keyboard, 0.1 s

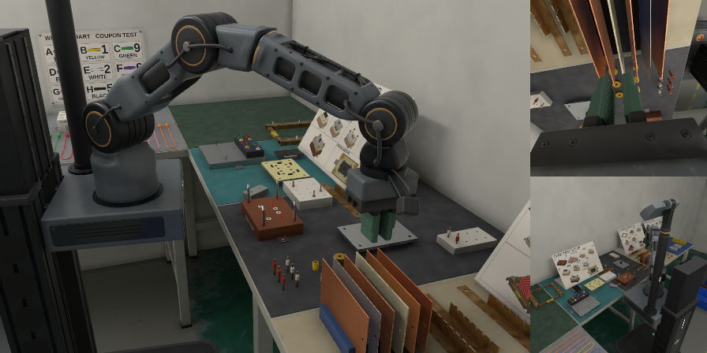R 179 379 651, 0 100 1, -95 0 -30, 14. Base. Camera 557, 0 40 92, 100 1 0

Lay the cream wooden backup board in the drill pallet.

> f11 s2
